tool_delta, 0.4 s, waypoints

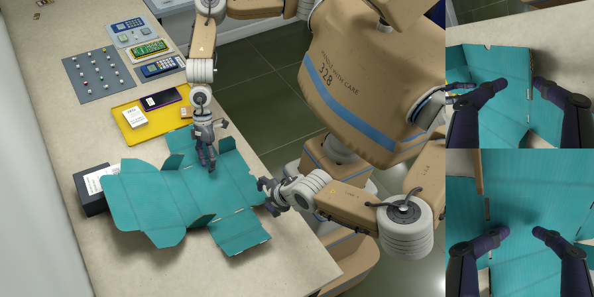R -35 1027 759, 7 90 -43, 46 -41 -79, 29, tips 0 -21 144, 0 25 146. L 135 985 618, -23 84 48, 37 54 -76, 33, tips 0 26 146, 0 -24 146. Base. Camera 1053, 1 78 63, 100 -2 0

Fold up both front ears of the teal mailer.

R502498504500500500514t500486504i500500500 L501470503518500500499t500499500i500500500 B500500500
